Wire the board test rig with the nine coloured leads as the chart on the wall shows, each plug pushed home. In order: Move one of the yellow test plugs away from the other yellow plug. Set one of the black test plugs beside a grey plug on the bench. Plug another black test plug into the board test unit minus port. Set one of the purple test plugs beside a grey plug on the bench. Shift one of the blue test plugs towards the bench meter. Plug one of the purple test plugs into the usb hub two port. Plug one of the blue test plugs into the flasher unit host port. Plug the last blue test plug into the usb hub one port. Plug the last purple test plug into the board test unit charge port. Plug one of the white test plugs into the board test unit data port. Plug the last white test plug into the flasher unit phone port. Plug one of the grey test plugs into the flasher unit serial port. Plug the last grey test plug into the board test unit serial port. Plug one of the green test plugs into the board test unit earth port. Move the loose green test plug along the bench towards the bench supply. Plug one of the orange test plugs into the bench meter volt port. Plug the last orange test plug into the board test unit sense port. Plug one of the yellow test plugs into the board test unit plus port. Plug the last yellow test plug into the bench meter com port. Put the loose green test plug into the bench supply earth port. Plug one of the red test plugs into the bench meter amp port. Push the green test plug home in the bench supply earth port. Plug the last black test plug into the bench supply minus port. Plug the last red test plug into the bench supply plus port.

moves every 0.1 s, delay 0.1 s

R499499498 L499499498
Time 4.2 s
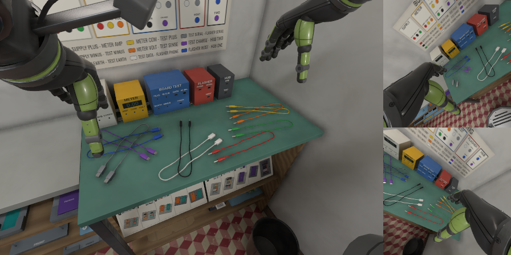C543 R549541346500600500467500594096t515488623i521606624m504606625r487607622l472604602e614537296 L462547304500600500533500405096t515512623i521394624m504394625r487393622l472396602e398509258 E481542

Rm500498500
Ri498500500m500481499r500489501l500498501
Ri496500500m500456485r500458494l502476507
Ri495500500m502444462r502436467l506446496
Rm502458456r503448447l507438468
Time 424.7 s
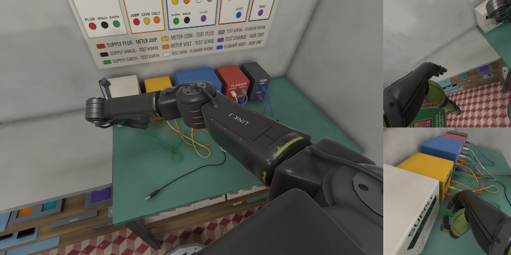C550 R448634371478588543596510528010t517530606i518565608m506544574r490540566l479539560e505570326 L391579257500600500550500413096t515512623i521394624m504394625r487393622l472396602e384553165 E471549

R500504502
hold
hold
hold
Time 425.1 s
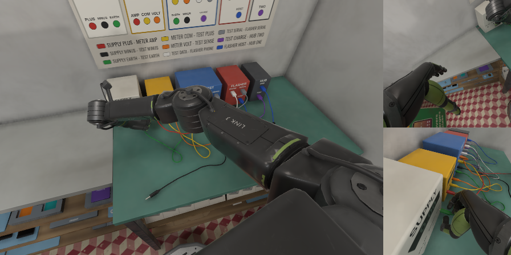C550 R447636372478588543595510528010t517530606i518565608m506544574r490540566l479539560e503572325 L391579257500600500550500413096t515512623i521394624m504394625r487393622l472396602e384553165 E471549

Rt500505500i500495500
hold
Ri500495500
Ri500495500
Ri500495500
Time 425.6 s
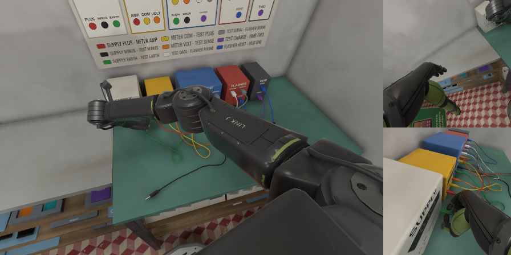C550 R447636372478588543595510528003t517534606i518561608m506544574r490540566l479539560e503572325 L391579257500600500550500413096t515512623i521394624m504394625r487393622l472396602e384553165 E471549

Rt500497500i500495500
Rt501501499i501496498
Rt502511494i503489493m500500498r500500498l500501498
Rt502520489i504483488m500500497r500500497l501500497
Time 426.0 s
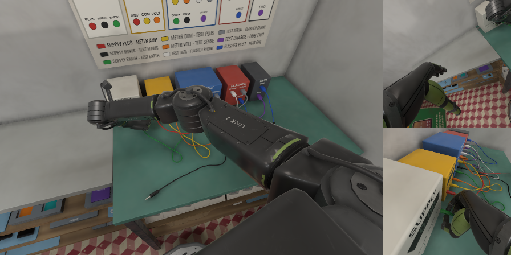C550 R447636372478588543595510528002t517533606i518557608m506544574r490540566l479539560e503572325 L391579257500600500550500413096t515512623i521394624m504394625r487393622l472396602e384553165 E471550

Rt502521488i503481487
R500499500m501500497r500500497l501500497
Rt503519489m501500497r500500497
R501499499m500500497l500500497
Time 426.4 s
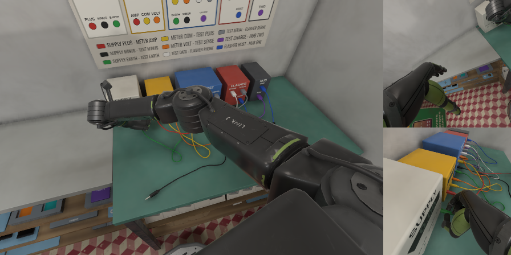C550 R447636372478588543596510528000t517537605i519556607m506544571r490540563l479539557e503572324 L391579257500600500550500413096t515512623i521394624m504394625r487393622l472396602e384553165 E471549

Rm500500497r500500497l500500498
hold
R501499501t503519488i504481487m500500497r500501497l500501498
R501499502
R500499503501499500500m500500497l500501498
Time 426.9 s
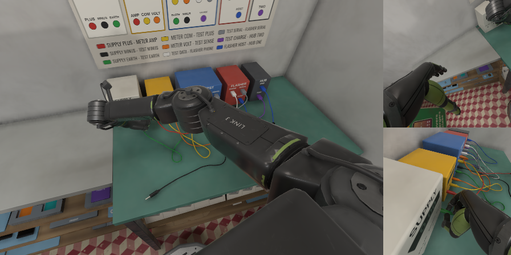C550 R447637372478588543595510528000t517537605i519556607m507544566r490540559l479539553e503572324 L391579257500600500550500413096t515512623i521394624m504394625r487393622l472396602e384553165 E471549

R499498505m500501498r499501498
R499498506
R499498508
R499498509r500502499l500501499
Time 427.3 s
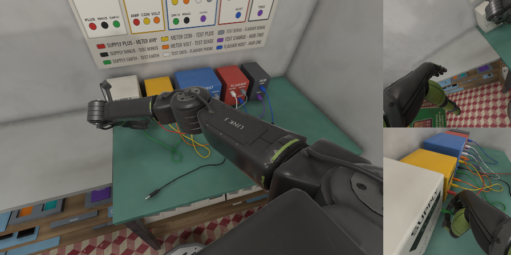C550 R446636373478588543595510528000t517537605i519556607m506545563r490541557l479540552e502572325 L391579258500600500550500413096t515512623i521394624m504394625r487393622l472396602e383553166 E471549

R499497510
R499498508
hold
R500499506
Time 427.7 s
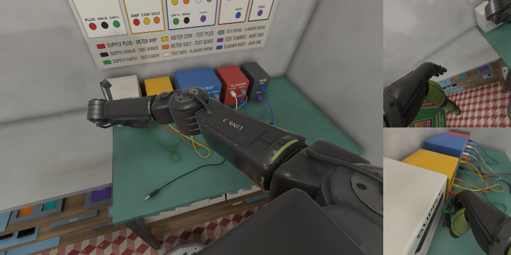C550 R446636375478588543595510528000t516538604i519556607m506545563r490543556l478541551e501572324 L391579258500600500550500413096t515512623i521394624m504394625r487393622l472396602e383553166 E471549

R500500506
R500501506
R500501507
hold
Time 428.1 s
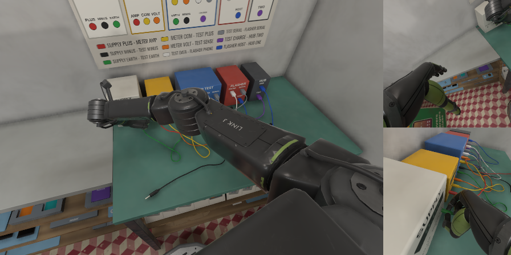C550 R446637375478587543595510528000t516538604i519556607m506545563r490543556l478541551e501572324 L391579258500600500550500413096t515512623i521394624m504394625r487393622l472396602e383553167 E471549

R499499507
R500499505
R502499501
R502499499
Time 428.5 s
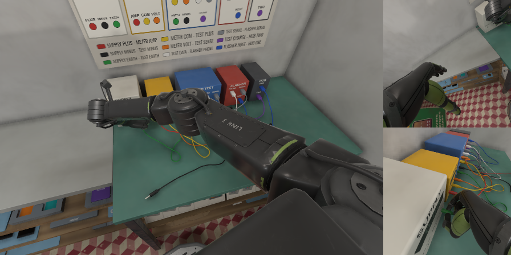C550 R446637375478587543595510528000t516537604i519556607m506545563r490543556l478541551e501572324 L391579258500600500550500413096t515512623i521394624m504394625r487393622l472396602e383553167 E471550

R502499498
R502499499
R502499501
R501499502
